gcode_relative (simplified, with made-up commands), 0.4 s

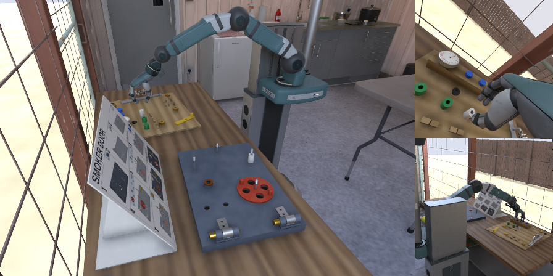R -62 -717 94, 0 0 -100, -19 -98 0, 28, tips 15 25 125, 24 68 125, 6 69 125. Base. Camera 1078 -796 581, -80 29 -53, 33 94 1

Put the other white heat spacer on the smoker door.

G91 G1 X-9.9 Y-4.0 Z-2.2 A-0.1 B0.0 C-0.7 S27.9
